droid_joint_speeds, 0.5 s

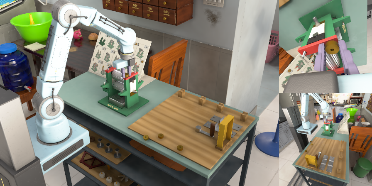R joints 15 16 -1 112 -16 60 70, 470 -115 214, 0 0 -100, -98 21 0, 25. Torso joints 544. Base. Camera -562 -1096 955, 64 57 -52, 65 -76 -3

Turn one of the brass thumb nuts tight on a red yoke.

[-0.30, -0.01, -0.42, 0.03, 0.13, 0.00, 1.85, 1.00, 0.000, 0.000, 0.000, 0.000]
